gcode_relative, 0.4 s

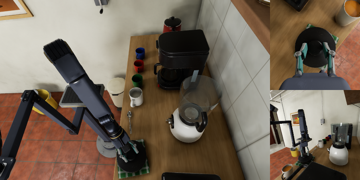R 388 -340 73, 34 -41 -85, -77 -64 1, 50. Camera 511 -492 796, -13 58 -80, 99 5 -13

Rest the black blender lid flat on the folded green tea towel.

G91 G1 X0.0 Y0.2 Z-10.0 A0.0 B0.0 C0.0 S40.3
